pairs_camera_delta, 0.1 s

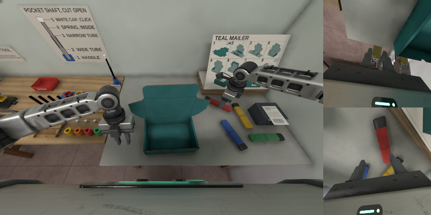R 344 -36 596, 11 49 87, 61 -72 33, 68. L -157 141 448, 2 82 57, 100 -5 3, 28. Base. Head 0 55. Camera 1325, 0 -57 -82

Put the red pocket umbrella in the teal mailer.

R: position x=+9 y=-22 z=+22 rotation rx=+2.0 ry=-2.6 rz=-3.7 | L: position x=+0 y=+0 z=+0 | head pan=-0.1 tilt=-0.1
